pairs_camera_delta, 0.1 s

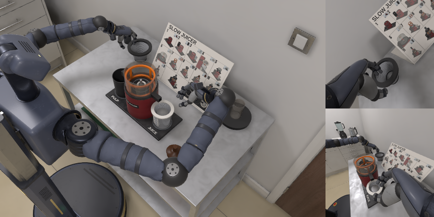R 75 -33 1213, -65 47 60, -3 -80 60, 26, tips 15 26 124, 24 67 126, 6 67 125, -10 40 66, -21 39 60. L -188 -351 1648, 11 54 84, -87 46 -18, 46, tips 15 -16 124, 23 -77 125, 6 -78 125, -10 -40 66, -22 -39 60. Base. Camera 1245, 1 -60 -80

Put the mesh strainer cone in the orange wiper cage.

R: position x=+0 y=+0 z=+0 grip=+1 thumb thumb_x=+0 thumb_y=+0 thumb_z=+0 index index_x=+0 index_y=+0 index_z=+0 ring ring_x=+0 ring_y=+0 ring_z=+0 little little_x=+0 little_y=+1 little_z=-1 | L: position x=+1 y=+8 z=+11 grip=-9 thumb thumb_x=+0 thumb_y=-5 thumb_z=+0 index index_x=+0 index_y=+5 index_z=+0 middle middle_x=+0 middle_y=+5 middle_z=+0 ring ring_x=+0 ring_y=+1 ring_z=+0 little little_x=+0 little_y=+0 little_z=+0 | base forward=+0 left=+0 turn_left=+0.0
